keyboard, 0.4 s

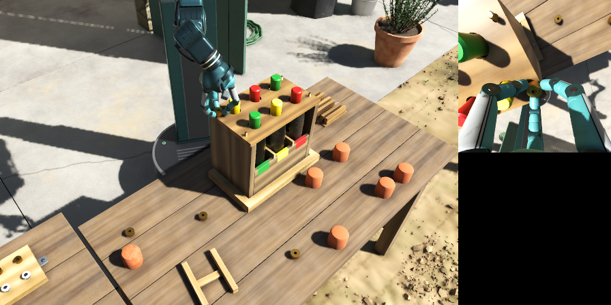R -33 744 897, 1 100 0, -97 1 26, 24, tips 0 -21 151, 17 10 152, -17 10 152. Base. Camera 1037, 0 72 70, 100 0 0

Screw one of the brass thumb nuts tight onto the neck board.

> e42 x16 thumb 0 1 -1 middle 0 1 0
